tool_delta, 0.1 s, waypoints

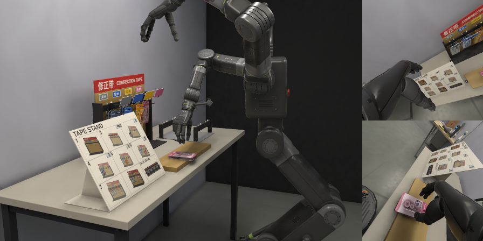R 14 437 1757, -1 100 1, -46 0 -89, 47, tips 15 15 124, 24 78 125, 7 78 125, -10 40 66, -22 39 59. L -74 -25 1453, 0 100 0, 97 0 -26, 96, tips 15 12 123, 21 -106 124, 4 -106 125, -13 -107 122, -28 -104 102. Base. Camera 542, 0 19 98, 100 1 0

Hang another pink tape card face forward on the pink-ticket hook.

R503500503500501501501t500500500i500500500r500499499l500499500 L500500500500500500500 B500500500
